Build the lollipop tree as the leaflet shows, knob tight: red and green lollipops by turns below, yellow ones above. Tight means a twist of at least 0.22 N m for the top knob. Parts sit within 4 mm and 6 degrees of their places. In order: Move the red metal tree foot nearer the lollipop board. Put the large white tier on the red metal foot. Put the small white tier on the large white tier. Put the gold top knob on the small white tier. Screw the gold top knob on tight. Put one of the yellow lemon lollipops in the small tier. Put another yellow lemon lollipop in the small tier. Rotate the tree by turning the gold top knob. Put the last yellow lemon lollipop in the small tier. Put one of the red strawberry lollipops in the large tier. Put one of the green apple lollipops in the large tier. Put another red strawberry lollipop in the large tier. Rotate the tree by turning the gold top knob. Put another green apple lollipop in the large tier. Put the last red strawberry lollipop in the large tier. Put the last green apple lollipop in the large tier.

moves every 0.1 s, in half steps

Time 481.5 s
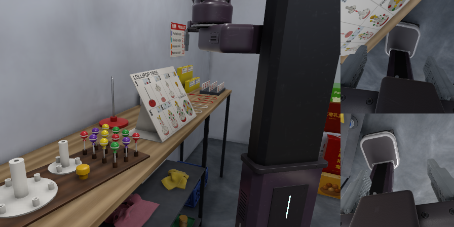C517 R628524559500600501598500522094e627402534 L533513555500600501598500522094e534399514

E534498
E565496
E596494
E623493
E642492
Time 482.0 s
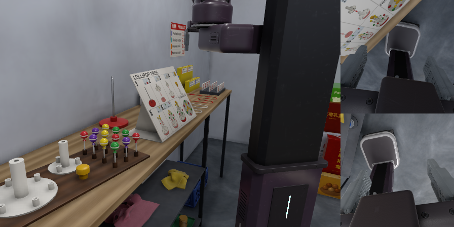C517 R628524559500600501598500522094e627402534 L533513555500600501598500522094e534399514

E651491
E650491
E639492
E618493
E590495
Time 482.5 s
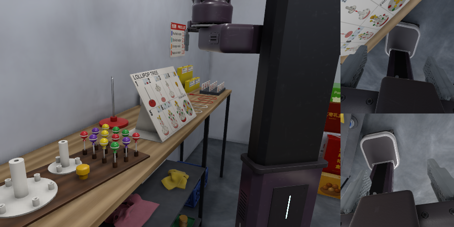C517 R628524559500600501598500522094e627402534 L533513555500600501598500522094e534399514

E555497
hold
hold
hold
hold
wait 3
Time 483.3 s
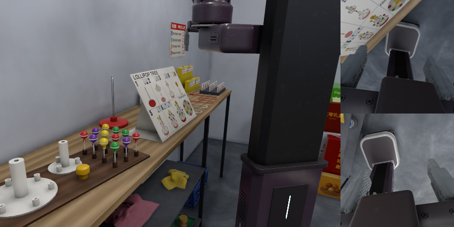C517 R628524559500600501598500522094e627402534 L533513555500600501598500522094e534399514

L494500500
L478502506504500504500
L452504515508500508500
L424506527512498512500
L397510532514498518500
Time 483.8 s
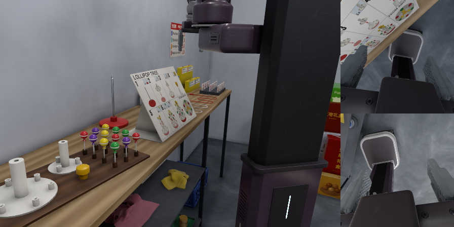C517 R628524559500600501598500522094e627402534 L523514559495600506597504523094e531401515

L373510534518500520500
L355508532522500522500
L342508525524502524500
L336508515524506522500
L334508501522508520500
